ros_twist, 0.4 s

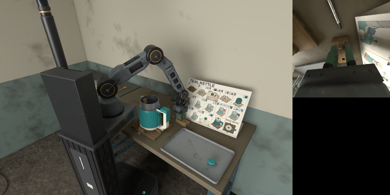R 393 -332 49, 0 0 -100, 92 -38 0, 23. Base. Camera -554 -617 736, 76 45 -47, 48 -87 -6

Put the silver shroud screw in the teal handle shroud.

twist: {linear: {x: 0.000, y: 0.000, z: -0.017}, angular: {x: 0.01, y: -0.01, z: -0.01}}
gripper: {position: 0.000}
cmd_vel: {linear: {x: 0.000, y: 0.000}, angular: {z: 0.000}}
